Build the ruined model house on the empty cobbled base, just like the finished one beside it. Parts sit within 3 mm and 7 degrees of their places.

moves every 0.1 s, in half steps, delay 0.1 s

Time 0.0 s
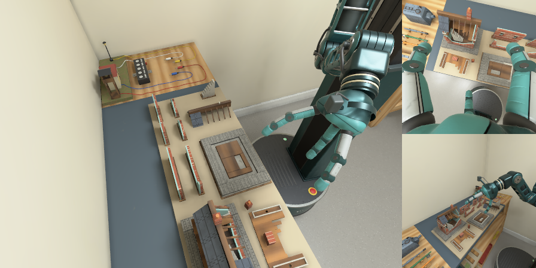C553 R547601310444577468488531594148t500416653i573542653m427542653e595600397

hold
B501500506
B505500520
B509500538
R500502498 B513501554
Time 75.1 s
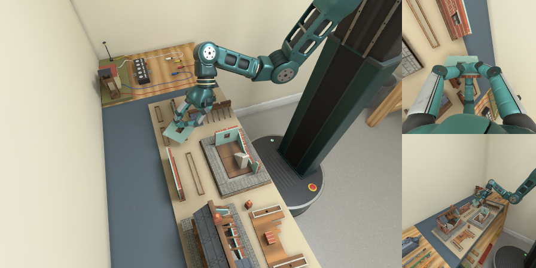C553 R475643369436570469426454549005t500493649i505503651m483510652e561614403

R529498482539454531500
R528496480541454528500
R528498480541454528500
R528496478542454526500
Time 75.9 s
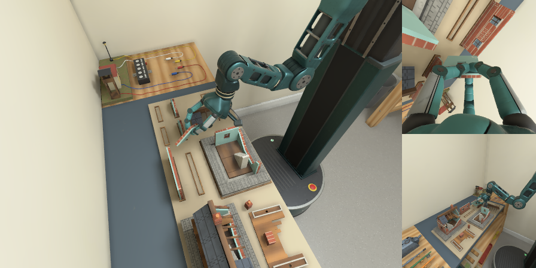C553 R487642360433564463449424461005t500494649i505503651m483510652e573617398

R525496474545454519500i472484475
R525494474547454519500
R527494474546454517500
R529494471546452515500
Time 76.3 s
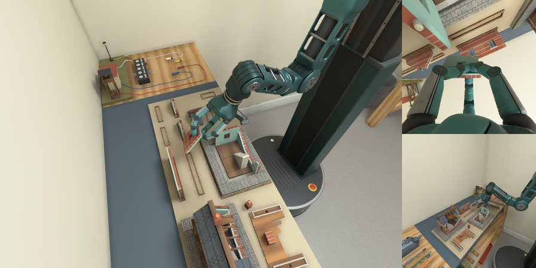C553 R493641355436567463478438425005t500494649i505503651m483510652e577618396

R529494471546452513500
R529494471545452511500
R529494471545450509500
R530494469544448505500
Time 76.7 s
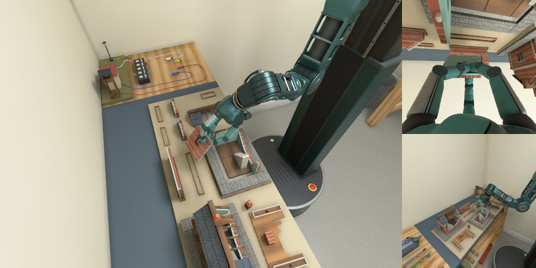C553 R499640349443574465514466407005t500494649i505503651m483510652e579618393

R532494469544448503500
R534494468541448500500
R538494467540446496500
R538494467539446492500
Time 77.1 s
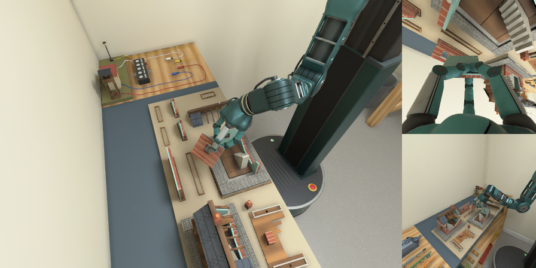C553 R507639342455584470549495413005t500493649i505503651m483510652e580618390

R540496467540446487500
R542500467537446482500
R546504468536446478500
R548508474534448477500
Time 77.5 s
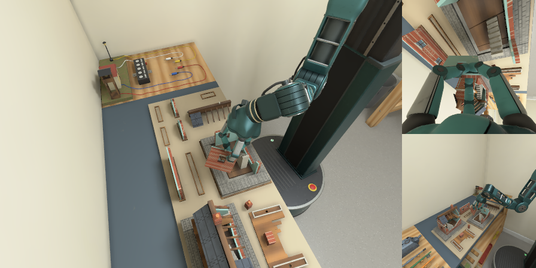C553 R516639335474595481579510440005t500493649i505503651m483510652e579616385

R546514478532452475500
R542524487526460476500
R536528495518470480500
R525526503512480487500
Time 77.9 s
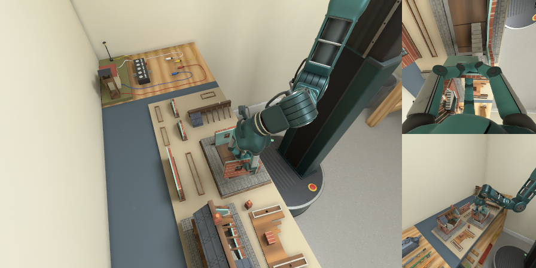C553 R526643332494600497595504470005t500493649i505503651m483510652e578614379

R513518505507488492500
R505510503
R502504502
R500500500
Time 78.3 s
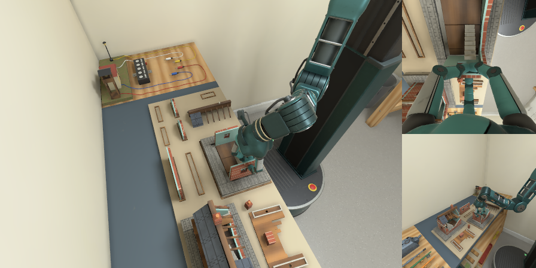C553 R529647333500600501597501478005t500493649i505503651m483510652e578615380

hold
R500498500
R502500502
R503502504502498500500
R503504504
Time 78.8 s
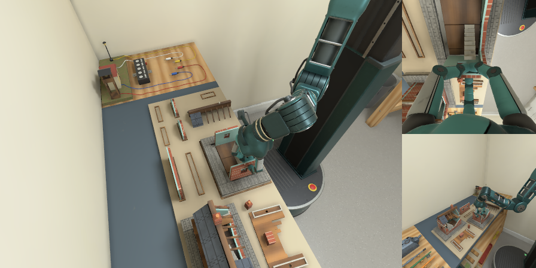C553 R529647333500600501597501477005t500493649i505503651m483510652e578615380

R500504502
R500508500
R500510500
R500512500
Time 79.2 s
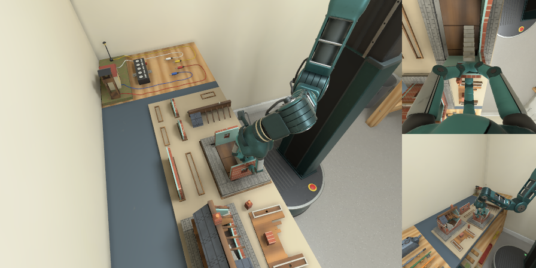C553 R529648333500600502598501478005t500494649i505503651m483510652e579615380

R500514502
R500514502
hold
hold
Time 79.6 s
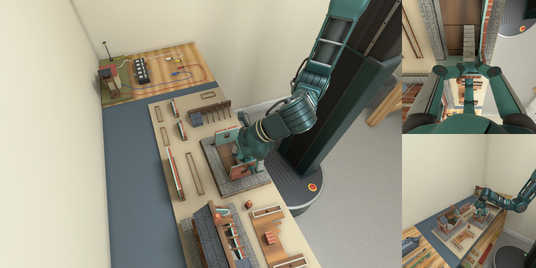C553 R529648333499600501598501478005t500494649i505503651m483510652e579615381

R500504502
R500494502
R500480500
R500468500
R500468500
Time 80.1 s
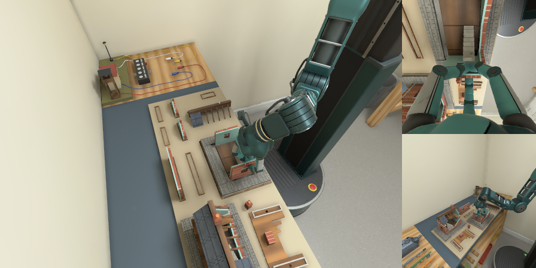C553 R529647333500600502598501478005t500494649i505503651m483510652e578615380

R500476502
hold
R500496500
hold
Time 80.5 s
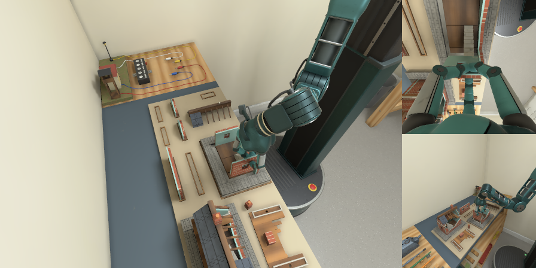C553 R529642333500600502598501478005t500494649i505503651m483510652e577614378

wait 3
R500500500
hold
hold
R502506500498500500500
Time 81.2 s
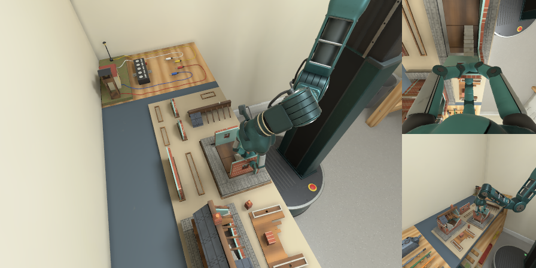C553 R529642333500600502598501478005t500494649i505503651m483510652e577614378

R502512502496500501500
R500514502494500501500
R498512502494500501500
R500512500494500501500
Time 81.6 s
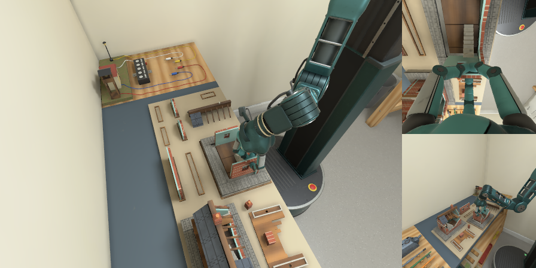C553 R530644333499600499598501478005t500494649i505503651m483510652e578615380

R500514500
R500516500496498501500
R500516500
R500514500
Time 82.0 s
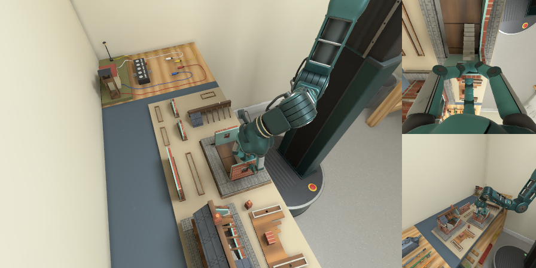C553 R529647333499600496598500479005t500494649i505503651m483510652e580616383

R500512500
R500510500
R500508500
R500506500
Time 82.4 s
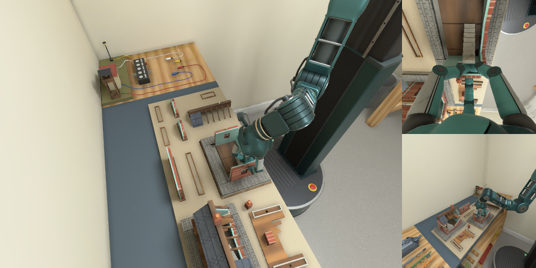C553 R529650333499600496598500479005t500494649i505503651m483510652e580616384

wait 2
Rt500514491i476486479m529483480
Rt500501498i491495492m516491491
Rt500485503i511506500m500500499
Rt500481504i518510501m494504500
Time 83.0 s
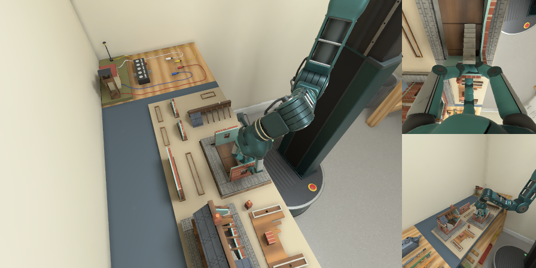C553 R529650333499600496598501479006t500492649i506503651m483510652e580616384

Rt500481504i520511502m493504500
Ri516509502m493504501
Rt500497500i506503501m497502500
Ri500500501
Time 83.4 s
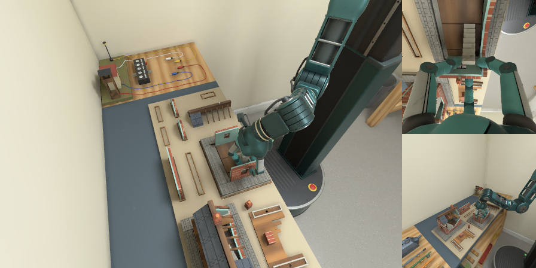C553 R529651333499600496598500479039t500472653i525514652m476514652e580616384

Ri498499500m501500500
Ri498499500
hold
hold
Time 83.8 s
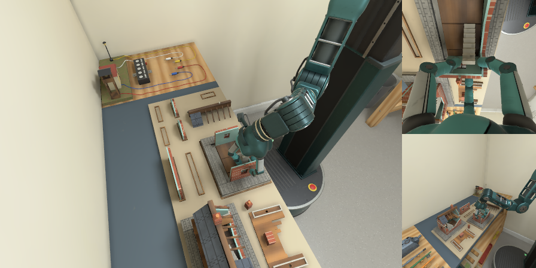C553 R529650333499600496598500479038t500473652i524514653m476514652e580616384

hold
hold
R500490500
R500480500t500499500i501501500m499501500
R498466500500502502500
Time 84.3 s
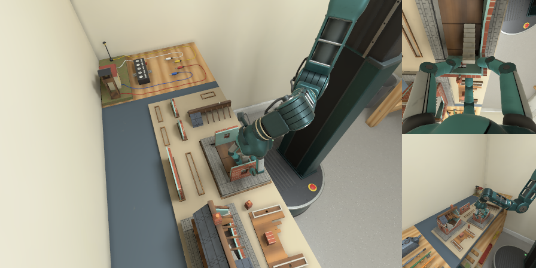C553 R529649333499600496598500479038t500473652i523514653m477513652e580616384

R492456500
R473458499495506505500t500499500
R451468500491512508500
R424480500486518513500
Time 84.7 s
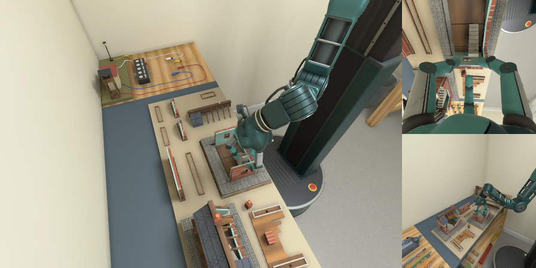C553 R526641333496600494597503476040t500472652i524514653m476514652e578615381

R404492500484522513500
R394502500484526512500
R391508498486528509500
R389510495488530502500
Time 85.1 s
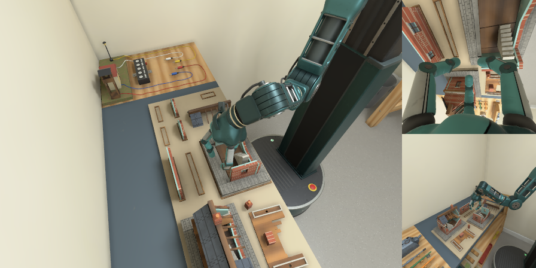C553 R505640333486598485591507459040t500472652i525514653m476514652e571613379

R389508495491528496500
R389506495494526489500
R393508496497524484500
R409512497497522484500
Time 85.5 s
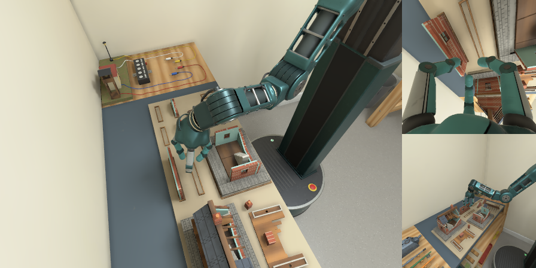C553 R482642331488598482581500442040t500472652i525514653m476514652e555603373

R430518498499518486500
R457518501499512488500
R478512501
R492506500500502498500
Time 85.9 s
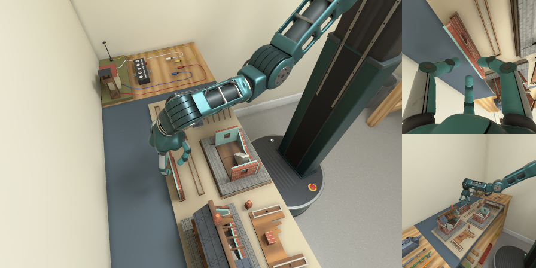C553 R469645331496598483574491433040t500472652i525514653m476514652e539587368

hold
R500500500
hold
hold
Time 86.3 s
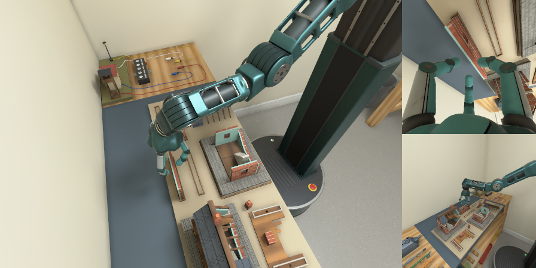C553 R468646331496598482573491433040t500472652i525514653m476514652e538585367

hold
R502512500
R502524500
R502532500
R500532500t500502500i498499500m502499500
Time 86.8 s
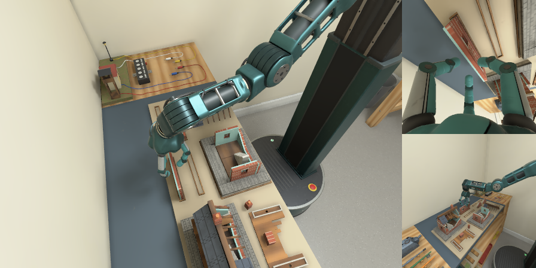C553 R469648331496598483573491433040t500472652i525514653m476514652e538585367

R500524500t500503499i495497498m504498498
R500514500t500510497i487492495m513493495
R500506500t500501499i497498499m502499499
Rt500507498i492495497m508495497
